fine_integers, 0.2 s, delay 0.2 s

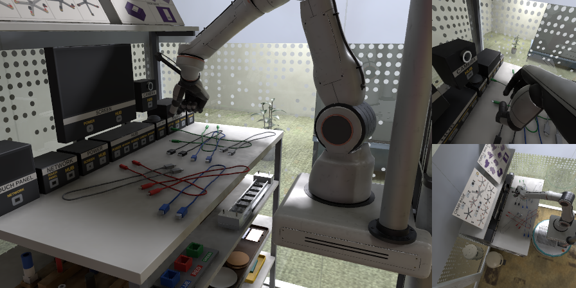R 672 -237 119, 44 2 -90, 4 -100 0, 8, tips 24 46 154, 25 88 157, 9 62 105, -14 57 93, -30 56 85. Base. Camera 2 884 415, 39 -87 -30, -91 -41 -1
67165,-23686,11925,-30454,-581,-7132,757,2399,4608,15439,2491,8801,15698,924,6189,10494,-1402,5669,9342,-3004,5566,8472,0,0,0

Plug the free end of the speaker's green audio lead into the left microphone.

67157,-23729,10940,-30451,-577,-7132,721,2368,4624,15439,2489,8774,15684,916,6159,10456,-1410,5685,9300,-3053,5577,8443,-5,30,-1
